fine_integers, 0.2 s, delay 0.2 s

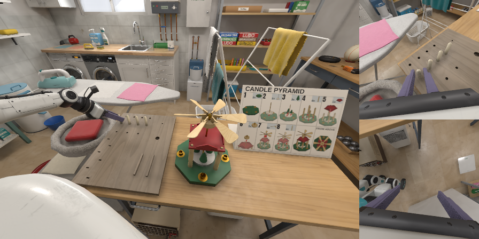R 222 -458 133, 0 0 -100, 1 -100 0, 128. L 462 632 54, 63 -11 -77, -17 -99 0, 28. Base. Head 31 39. Camera 143 45 511, 66 40 -63, 52 -85 0
22193,-45828,13263,-31384,-145,-17,12800,46185,63184,5414,28880,-2483,10516,2808,0,0,0,5472,6801

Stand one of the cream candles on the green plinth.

22196,-45828,13259,-31383,-146,-16,12800,46184,63137,5424,28885,-2518,10631,8,-4,0,-2,5446,6797
